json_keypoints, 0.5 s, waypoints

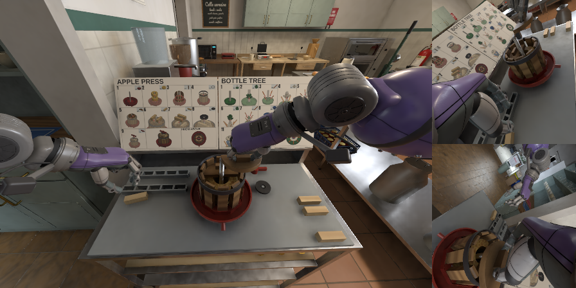R 390 -144 260, 41 -8 -91, 19 98 0, 20, tips 15 22 124, 16 70 126, 7 45 63, -10 43 55. L 417 167 198, 0 0 -100, -57 82 0, 22, tips 15 -28 125, 24 -65 125, 7 -66 125, -10 -40 66. Base. Head -12 38. Camera 137 -18 517, 77 -16 -61, -21 -98 0
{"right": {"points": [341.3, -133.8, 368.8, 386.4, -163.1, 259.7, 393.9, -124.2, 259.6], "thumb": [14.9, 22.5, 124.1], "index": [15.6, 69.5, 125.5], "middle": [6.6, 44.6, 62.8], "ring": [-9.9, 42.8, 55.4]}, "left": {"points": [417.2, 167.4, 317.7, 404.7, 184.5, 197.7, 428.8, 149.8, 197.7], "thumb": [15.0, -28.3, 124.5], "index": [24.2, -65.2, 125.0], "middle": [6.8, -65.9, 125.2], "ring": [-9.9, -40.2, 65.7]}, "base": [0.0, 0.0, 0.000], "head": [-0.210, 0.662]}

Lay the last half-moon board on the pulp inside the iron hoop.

{"right": {"points": [348.1, -82.9, 334.3, 395.0, -103.4, 225.1, 399.4, -79.4, 225.2], "thumb": [15.9, 33.4, 122.1], "index": [16.6, 58.6, 123.0], "middle": [6.6, 43.9, 63.3], "ring": [-9.9, 42.4, 55.5]}, "left": {"points": [417.2, 167.6, 317.8, 404.6, 184.6, 197.8, 428.8, 149.8, 197.8], "thumb": [15.2, -28.1, 123.7], "index": [24.1, -64.9, 125.0], "ring": [-9.9, -40.4, 65.3]}, "base": [-0.1, -0.1, 0.000], "head": [-0.208, 0.663]}
